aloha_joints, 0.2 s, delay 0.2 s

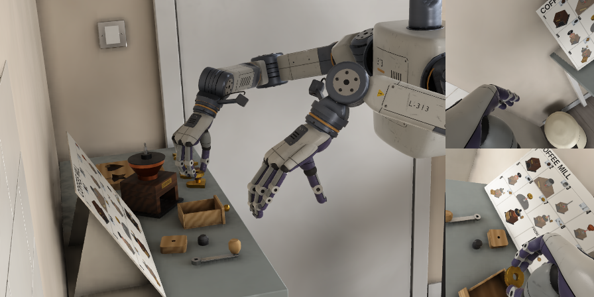R joints 66 54 -67 110 65 -63 21, 558 -178 146, 0 0 -100, 83 56 0, 27, tips 14 24 124, 24 65 126, 6 66 125, -10 40 58, -21 40 53. L joints 72 82 -55 117 75 -76 35, 501 382 271, 0 0 -100, -100 0 0, 96, tips 15 12 123, 21 -106 124, 4 -106 125, -13 -107 122, -28 -104 102. Torso joints 681. Camera 842 1465 747, -20 -93 -31, -97 23 -6
[1.262, 1.425, -0.962, 2.045, 1.303, -1.327, 0.614, 1.00, 0.015, 0.012, 0.123, 0.021, -0.106, 0.124, 0.004, -0.106, 0.125, -0.013, -0.107, 0.122, -0.028, -0.104, 0.102, 1.158, 0.941, -1.175, 1.919, 1.141, -1.091, 0.367, 0.28, 0.014, 0.024, 0.124, 0.024, 0.065, 0.126, 0.006, 0.066, 0.125, -0.010, 0.040, 0.058, -0.021, 0.040, 0.053, 0.681]

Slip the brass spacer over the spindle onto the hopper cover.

[1.262, 1.425, -0.962, 2.045, 1.302, -1.327, 0.613, 1.00, 0.015, 0.012, 0.123, 0.021, -0.106, 0.124, 0.004, -0.106, 0.125, -0.013, -0.107, 0.122, -0.028, -0.104, 0.102, 1.245, 0.980, -1.094, 1.685, 1.367, -1.144, 0.072, 0.12, 0.016, 0.037, 0.121, 0.023, 0.058, 0.124, 0.006, 0.061, 0.123, -0.011, 0.042, 0.056, -0.021, 0.041, 0.051, 0.681]
